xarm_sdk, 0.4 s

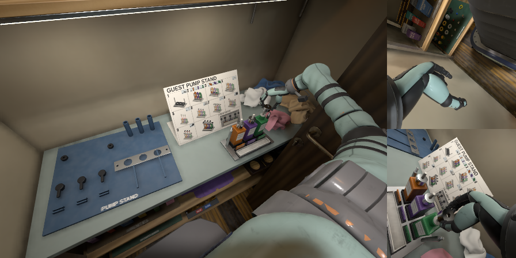R 368 -633 1031, 0 0 -100, 91 42 0, 27, tips 14 19 104, 20 58 106, 6 57 105. L 24 325 612, -48 23 -85, -86 5 50, 39, tips 13 -4 104, 12 -75 105, 6 -36 62. Base. Head -31 46. Camera 74 -44 1483, 57 -36 -74, -52 -85 2
right.set_servo_cartesian([368.4, -632.6, 1031.5, 179.8, 0.2, 115.1])
right.set_gripper_position(281)
right.move_thumb(13.9, 18.6, 104.5)
right.move_index(19.6, 58.2, 105.8)
right.move_middle(6.1, 57.4, 105.5)
left.set_servo_cartesian([23.8, 325.4, 611.6, 149.4, 10.3, -99.1])
left.set_gripper_position(412)
left.move_thumb(13.1, -4.0, 104.1)
left.move_index(12.3, -75.1, 105.2)
left.move_middle(5.5, -36.3, 62.1)
base.move(0.0, 0.0, 0.0)
head.move(-31.4, 46.0)

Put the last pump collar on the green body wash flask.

right.set_servo_cartesian([369.8, -633.2, 1028.0, 179.7, 0.2, 125.5])
right.set_gripper_position(124)
right.move_thumb(14.3, 35.9, 100.1)
right.move_index(18.3, 47.9, 103.3)
right.move_middle(4.9, 49.3, 102.6)
left.set_servo_cartesian([23.8, 325.4, 611.5, 149.3, 10.2, -99.1])
left.set_gripper_position(414)
left.move_index(12.3, -75.2, 105.2)
